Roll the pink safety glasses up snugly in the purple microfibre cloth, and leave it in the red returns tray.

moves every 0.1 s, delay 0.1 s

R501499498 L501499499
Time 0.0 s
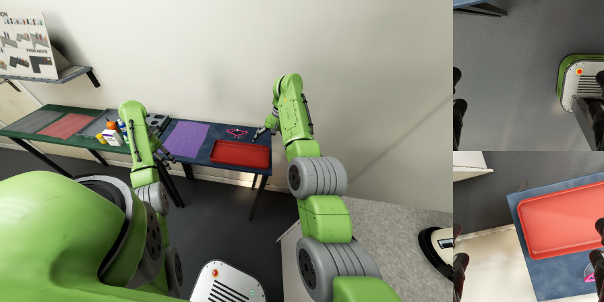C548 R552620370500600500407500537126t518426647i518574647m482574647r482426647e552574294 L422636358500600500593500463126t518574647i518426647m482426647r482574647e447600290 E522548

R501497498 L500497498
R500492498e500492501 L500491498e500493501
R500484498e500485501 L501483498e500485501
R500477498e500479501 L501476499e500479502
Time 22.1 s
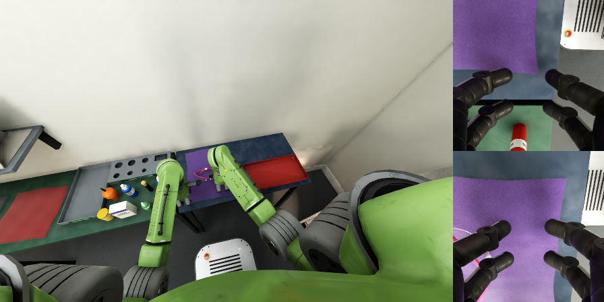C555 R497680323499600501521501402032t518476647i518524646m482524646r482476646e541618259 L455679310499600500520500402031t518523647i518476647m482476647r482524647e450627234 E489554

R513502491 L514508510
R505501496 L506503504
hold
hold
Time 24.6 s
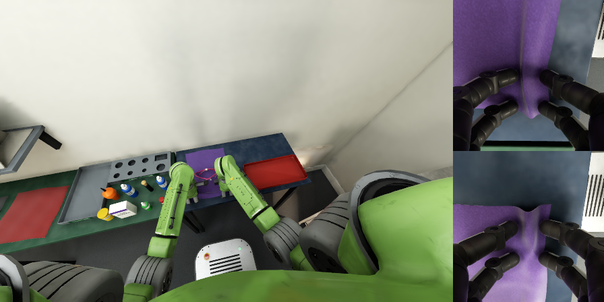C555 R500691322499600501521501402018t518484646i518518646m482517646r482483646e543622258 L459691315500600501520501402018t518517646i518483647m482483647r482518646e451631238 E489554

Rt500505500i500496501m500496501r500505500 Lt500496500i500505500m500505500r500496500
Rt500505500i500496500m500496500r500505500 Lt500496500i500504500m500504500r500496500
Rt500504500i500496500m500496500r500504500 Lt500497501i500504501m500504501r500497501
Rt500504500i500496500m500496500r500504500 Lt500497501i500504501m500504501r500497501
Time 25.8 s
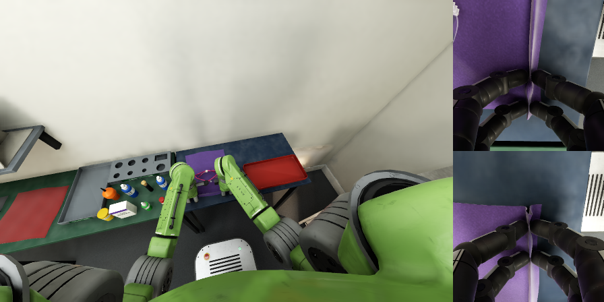C555 R500691322499600501521501402000t518493647i518510647m482510647r482494648e543622258 L458691314499600501520501402000t518509645i518493645m482493646r482509646e451631238 E489554

R501506497t500524486i500468481m500467480r500532479 L500505498
R501500497 L500499498
R502492498 L500491498
R501484500 L500483499
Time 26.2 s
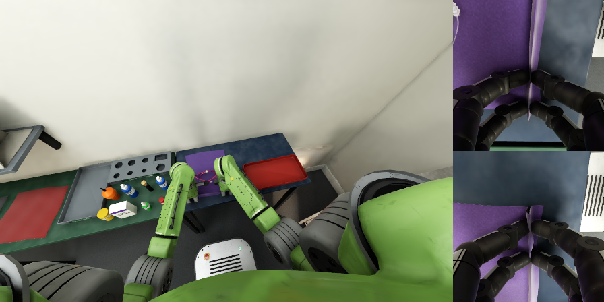C555 R500691321499600500521500402000t518495647i518510646m482509647r482495647e543622258 L459691314499600500520501402000t518509645i518493644m482493646r482508646e451631237 E489554

R501480499 L499480499
R501482498 L500482498
R501485499 L500486498
R500492499i500468481 L500492499
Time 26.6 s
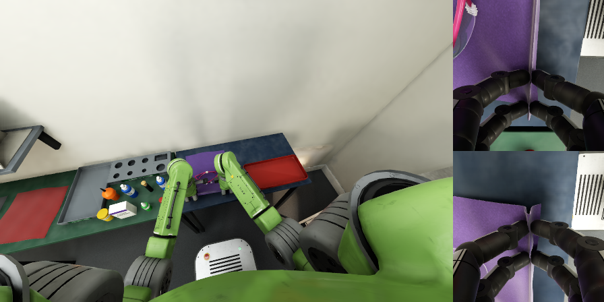C555 R500683321499600500521500402000t518495647i518510646m482509647r482494647e544620257 L459684313500600500520500402000t518509645i518494644m482493646r482508646e451628237 E489554

L499497500
hold
R501500500
hold
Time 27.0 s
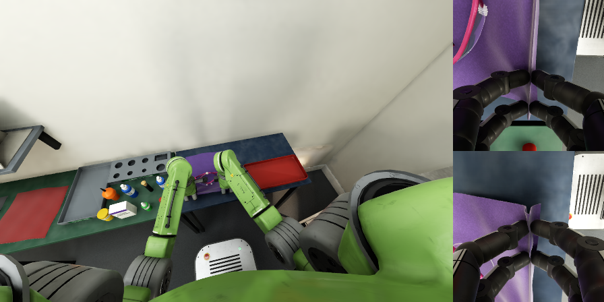C555 R500682321500600500521500402000t518495647i518510646m482509647r482494647e543619257 L459682313500600500520500402000t518509645i518494644m482493646r482508646e451628237 E489554

hold
hold
hold
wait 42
R499495507 L498495506
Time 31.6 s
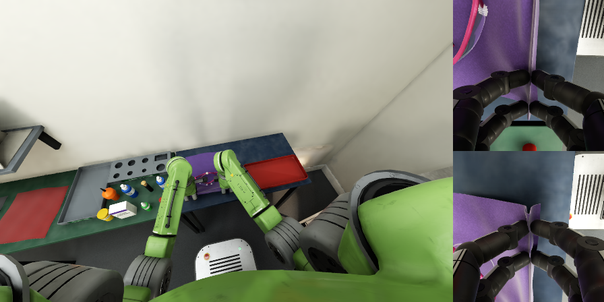C555 R500682321500600500521500402000t518495647i518510646m482509647r482494647e543619257 L459682313500600500520500402000t518509645i518494644m482493646r482508646e451628237 E489554

R497492516 L497491515
R496492522 L496492520
R496494523 L495495522
R496497522 L495498521
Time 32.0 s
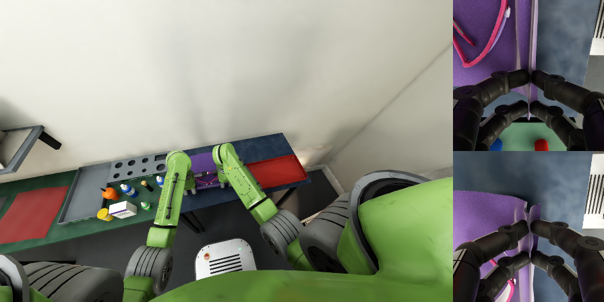C555 R499679329500600500521500402000t518495647i518510646m482509647r482494647e540618262 L457679320500600500520500402000t518509645i518494644m482493646r482508646e451627243 E489554

R496500520 L495500519
R497502517 L496502516
R498504513 L497503513
R499502507 L498502507
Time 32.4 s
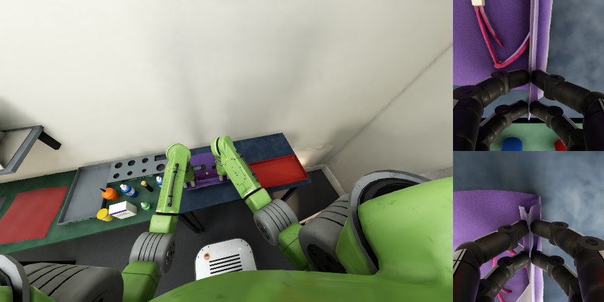C555 R497680337500600500521500402000t518495647i518510646m482509647r482494647e536618271 L456680329500600500520500402000t518509645i518494644m482493646r482508646e452626252 E489554

R500500502
hold
hold
hold
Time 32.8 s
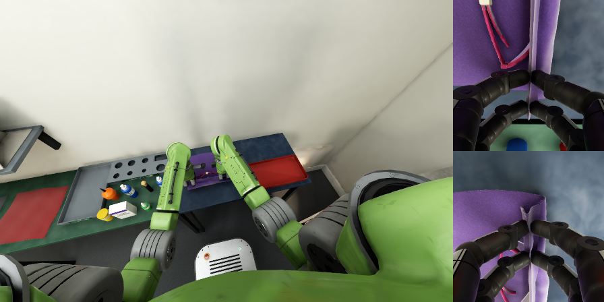C555 R497680338500600500521500402000t518495647i518510646m482509647r482494647e536618271 L455680330500600500520500402000t518509645i518494644m482493646r482508646e452626253 E489554

hold
hold
R499500508 L498500508r500470482
R497500517t500517490i500475486m500474486r500525485 L496500516t500487493i500520489m500523487r500476487
R496498522t500501497i500492495m500492495r500506495 L495498521t500499498i500503497m500506496r500494496
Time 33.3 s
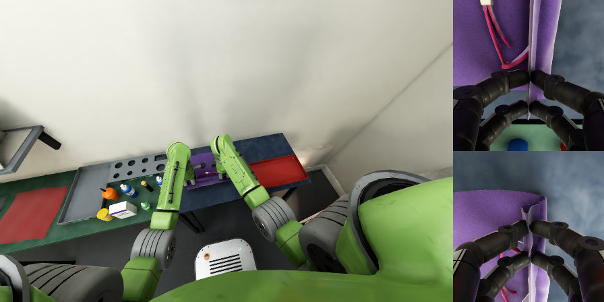C555 R496680341500600500521500402000t518495647i518510646m482509647r482494647e534617275 L455680333500600500520500402000t518509645i518494644m482493646r482508646e451625257 E489554

R496496524t500487499i500508499m500508499r500488499e490491522 L495496524t500510502i500489502m500489501r500509501
R494491529t500485500i500512501m500512500r500485500 L494491529t500512502i500485502m500486501r500513501
R493488534t501485501i500514502m500515501r500483501 L492488535t500512503i500484503m500484502r500515502
R492491539t500494501i500508501m500508501r500491501 L492491539t500505501i500492502m500492501r500508501
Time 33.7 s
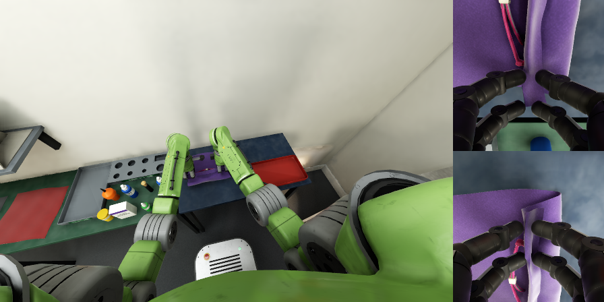C555 R494679351500600499521499402013t518484646i518514645m482514645r482487646e531614282 L453679342500600500520500402014t518516646i518486645m482486646r482514646e451623265 E489554

R491498542t500499500i500502500m500502500r500497500 L492497541t500501500i500498500m500498500r500502500
R491503543m500499500r500501500 L492503542
R492506540 L492507540i500501500
R494506530 L494506531
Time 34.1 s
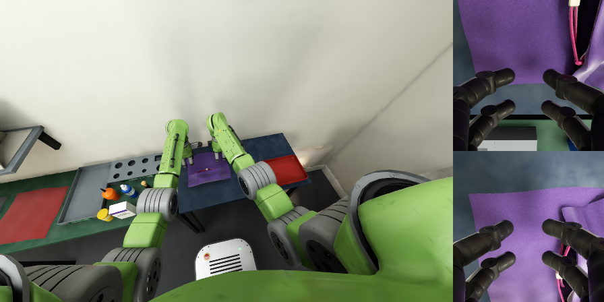C555 R491678369500600499521499402026t518478646i518521646m482521646r482478646e524608300 L449678360500600499520499402026t518521647i518479646m482479647r482522647e450615283 E489554

R496503519 L496503520
R498500508 L499501508
L500499500
Re500499501 Le500505501
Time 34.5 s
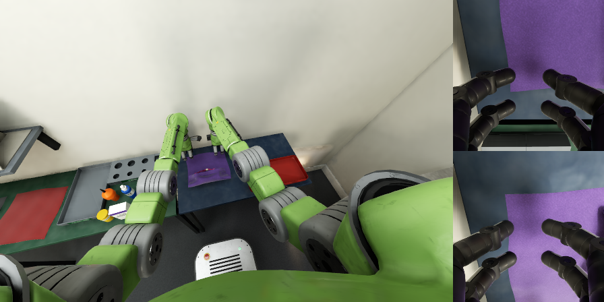C555 R489680378500600499521499402026t518479646i518521646m482521646r482479646e521604308 L447680369500600499520499402025t518521647i518479647m482479647r482521647e449610292 E489554

hold
hold
R500500500
hold
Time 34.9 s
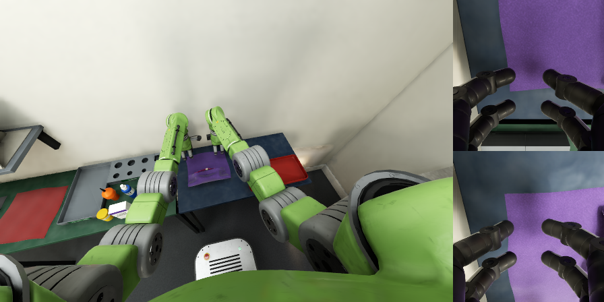C555 R489679379500600500521500402026t518479646i518521646m482521646r482479646e521603309 L447679370500600500520500402025t518521647i518479647m482479647r482521647e449611293 E489554

R500504499t500498500i500503500m500503500r500497500 L501504499t500503500i500497500m500497500r500502500
R500511500 L501511500
R500517501t500498500 L500517501m500498500
R501519501 L500518502
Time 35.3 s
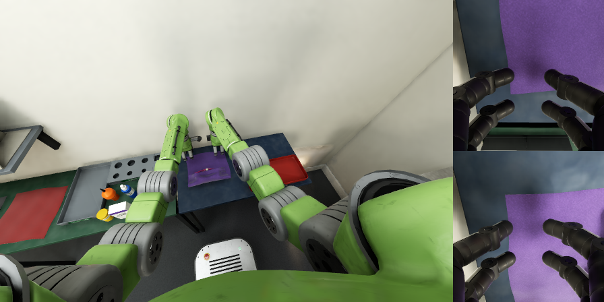C555 R488682379500600500521500402029t518477646i518523646m482523646r482477646e520603310 L447682370500600500520500402029t518523647i518477647m482477647r482523647e449611293 E489554

R501516501 L500516501
R500511500 L500511500
R500509498 L500508498
R501508497 L500508497
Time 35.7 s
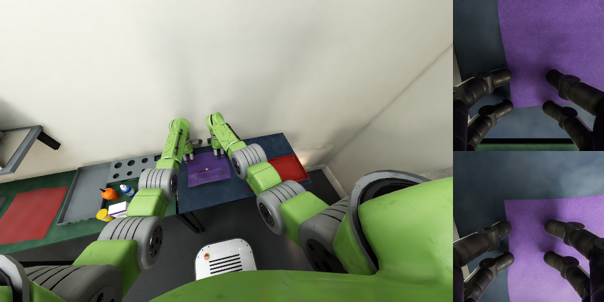C555 R488689380500600500521500402031t518476646i518524646m482524646r482476646e519605311 L447689371500600500520500402031t518524647i518476647m482476647r482523647e449611295 E489554

R501506498 L500506498
hold
R501504498 L500504498
Ri500501501
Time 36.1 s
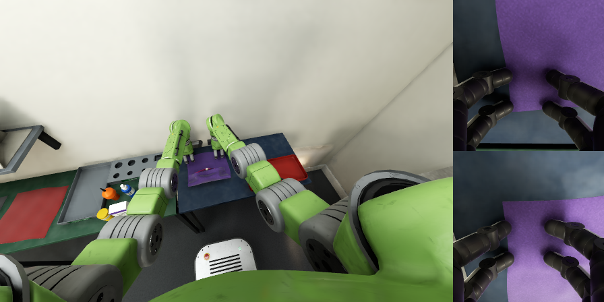C555 R488691381499600500521500402031t518476646i518523646m482523646r482476646e519605314 L447691372500600501520501402031t518524647i518477646m482476647r482523646e449611297 E489554

Rm500501501r500500501
Rt500505500i500496501m500496501r500504501 Lt500495500i500504500m500505500r500496500
hold
Ri500496500m500495500r500505500 Lt500495500i500504500m500505500
Rt500504500i500495500m500495500r500505500 Lt500495500i500504500m500505500r500496500
